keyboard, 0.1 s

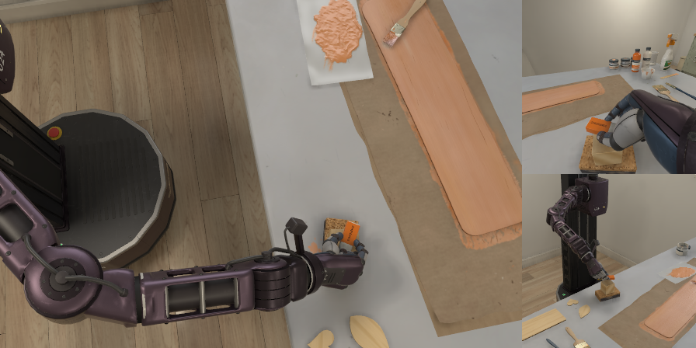R 151 791 138, 26 74 62, 92 0 -39, 8, tips 13 25 104, 13 55 105, 5 38 53, -9 36 47, -18 35 42. Camera 1644, 0 95 31, 100 0 0

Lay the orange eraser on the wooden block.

> f5 s1 x8
